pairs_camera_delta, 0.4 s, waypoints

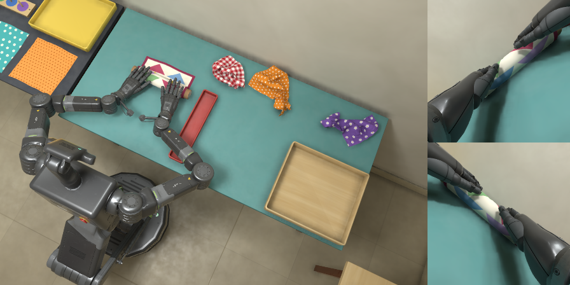R -218 -219 1761, 10 -24 96, 19 -95 -26, 30, tips 55 104 74, 27 143 97, 4 154 102, -17 145 98, -40 123 85. L -366 -286 1784, 31 -17 94, -52 80 31, 30, tips 55 -104 74, 27 -144 97, 4 -153 102, -18 -145 98, -40 -122 86. Base. Camera 1626, 1 -28 -96

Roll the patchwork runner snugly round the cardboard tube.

R: position x=+0 y=+1 z=+1 rotation rx=+0.0 ry=+0.0 rz=+0.0 grip=-1 thumb thumb_x=+0 thumb_y=+0 thumb_z=+0 index index_x=+0 index_y=+0 index_z=+0 middle middle_x=+0 middle_y=-1 middle_z=+0 ring ring_x=-1 ring_y=+0 ring_z=+0 little little_x=+0 little_y=+0 little_z=+0 | L: position x=+0 y=+2 z=+4 rotation rx=-0.8 ry=-0.3 rz=+0.1 grip=+1 thumb thumb_x=+1 thumb_y=+0 thumb_z=+0 index index_x=+0 index_y=-1 index_z=-2 middle middle_x=+0 middle_y=+0 middle_z=+0 ring ring_x=+0 ring_y=+1 ring_z=+1 little little_x=+1 little_y=+2 little_z=+2 | base forward=+0 left=+0 turn_left=+0.0
